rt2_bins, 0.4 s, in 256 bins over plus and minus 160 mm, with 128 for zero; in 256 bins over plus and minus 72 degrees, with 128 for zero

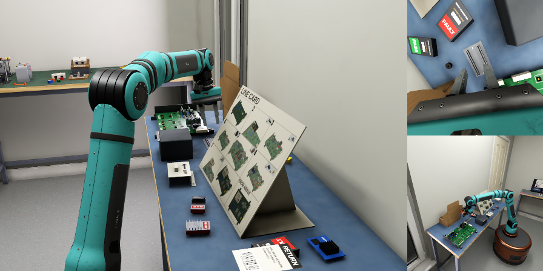R 325 732 948, 17 -14 -98, -99 -2 -17, 37. Base. Camera 399 -696 1422, -7 94 -35, 100 6 -2

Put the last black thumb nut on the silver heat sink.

0 152 123 122 122 126 183 170 128 128 128
